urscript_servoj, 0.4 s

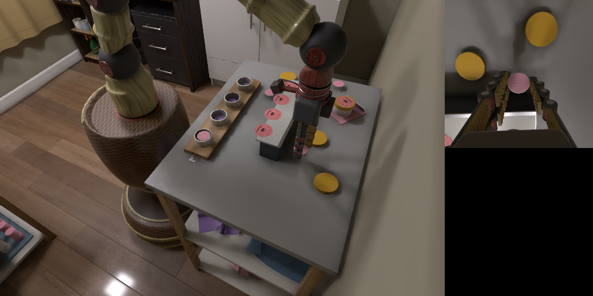R joints 25 16 25 80 0 58 -3, 595 -264 64, 1 0 -100, -38 -93 0, 36. Torso joints 32. Base. Camera 476 -729 601, -12 64 -76, 99 10 -7
servoj([0.4389, 0.2792, 0.4331, 1.3942, 0.0017, 1.0190, -0.0539])
rq_move(185)
set_torso([0.032])
set_base([0.000, 0.000, 0.0000])

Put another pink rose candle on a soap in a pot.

servoj([0.4244, 0.1005, 0.4370, 1.5341, 0.0010, 1.0563, -0.0389])
rq_move(192)
set_base([0.000, 0.000, 0.0001])
